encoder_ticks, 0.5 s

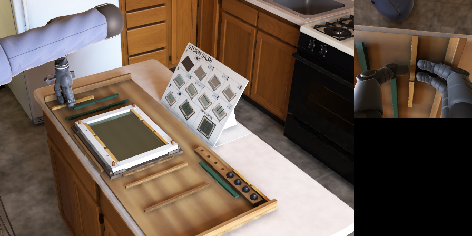R joints 92 -9 -112 93 -68 1 103, 590 282 20, 0 0 -100, 3 100 0, 16, tips 0 -20 158, 15 19 160, -15 19 160. Torso joints 839. Base. Camera -60 -1521 1150, 48 69 -54, 82 -57 1
3100,1947,779,3104,1274,2061,3219,16,0,-20,158,15,19,160,-15,19,160,839,0,0,2048

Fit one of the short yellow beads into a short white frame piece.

3100,1948,779,3103,1274,2061,3219,3,0,-12,158,15,11,160,-15,11,160,839,0,0,2048
